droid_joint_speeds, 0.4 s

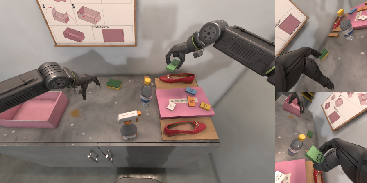R joints 83 44 -79 85 94 -60 -16, 602 -160 1085, 0 1 -100, 59 81 1, 31, tips 13 16 105, 20 60 105, 6 60 105, -9 35 47, -18 35 43. L joints 58 66 -68 116 59 -55 28, 505 225 1001, 0 1 -100, -91 42 0, 81, tips 13 10 103, 20 -89 104, 5 -90 106, -8 -34 56, -18 -32 50. Torso joints 803. Base. Head 2 51. Camera 133 -8 1467, 62 2 -78, 3 -100 -1

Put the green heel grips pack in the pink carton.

[-0.01, 0.03, 0.01, 0.00, 0.03, 0.00, -0.04, 0.80, 0.000, 0.000, 0.000, 0.000, 0.000, 0.000, 0.000, 0.000, 0.000, 0.000, 0.000, 0.000, 0.000, 0.000, 0.000, 0.01, -0.03, 0.00, 0.02, -0.03, -0.04, 0.04, 0.00, 0.000, 0.000, 0.000, 0.000, 0.000, 0.000, 0.000, 0.000, 0.000, 0.000, 0.000, 0.000, 0.000, 0.000, 0.000, 0.000, -0.073, 0.232, 0.467, 0.00, 0.00]
